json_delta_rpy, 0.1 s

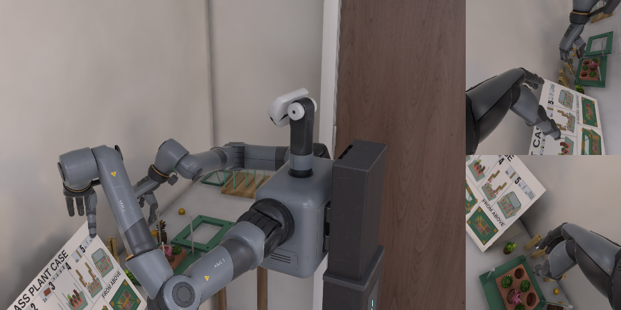R 482 159 204, -1 0 -100, 81 59 -1, 36, tips 16 21 124, 26 73 124, 6 73 125, -13 40 66. L 449 399 333, 1 -1 -100, -76 65 -1, 96, tips 17 13 122, 29 -106 123, 6 -107 125, -18 -107 121. Camera -452 1290 1015, 44 -81 -39, -88 -47 -3

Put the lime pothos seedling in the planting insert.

{"right": {"position": {"x": 0.2, "y": 17.4, "z": -3.9}, "rotation": {"roll": -0.1, "pitch": -0.3, "yaw": -7.3}, "ring": {"ring_x": 0.1, "ring_y": 0.3, "ring_z": 1.2}}, "left": {"position": {"x": 0.0, "y": -0.1, "z": 0.0}}}
